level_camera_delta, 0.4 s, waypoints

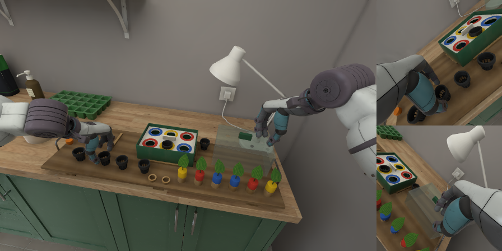R 284 344 468, 0 100 -1, -21 1 98, 25, tips 21 35 153, 34 81 154, 9 81 154. L -279 492 499, 0 100 3, -30 3 -95, 29, tips 22 -23 153, 22 -92 154, 9 -54 92. Base. Camera 1488, 4 56 82, 100 -8 0

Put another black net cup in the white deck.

R500500500500500500499t500500500i500500500m500500500 L500502500500500500492t500494500i501506500m500500500 B500500500
